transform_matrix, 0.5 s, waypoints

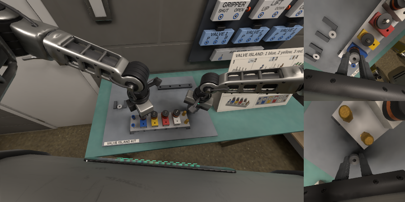R 376 -188 847, 0 0 -100, 36 93 0, 24. L 299 59 936, 0 0 -100, -83 -56 0, 24. Base. Head 4 57. Camera 109 5 1330, 54 4 -84, 7 -100 0
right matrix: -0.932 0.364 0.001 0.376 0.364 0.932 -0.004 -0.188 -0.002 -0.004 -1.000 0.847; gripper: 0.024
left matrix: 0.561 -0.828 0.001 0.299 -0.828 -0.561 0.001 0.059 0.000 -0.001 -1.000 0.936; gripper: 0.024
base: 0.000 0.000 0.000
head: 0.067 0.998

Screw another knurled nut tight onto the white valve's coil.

right matrix: -0.932 0.364 0.000 0.376 0.364 0.932 -0.003 -0.189 -0.001 -0.003 -1.000 0.848; gripper: 0.001
left matrix: -0.565 -0.825 0.001 0.299 -0.825 0.565 -0.001 0.059 0.000 -0.002 -1.000 0.932; gripper: 0.001
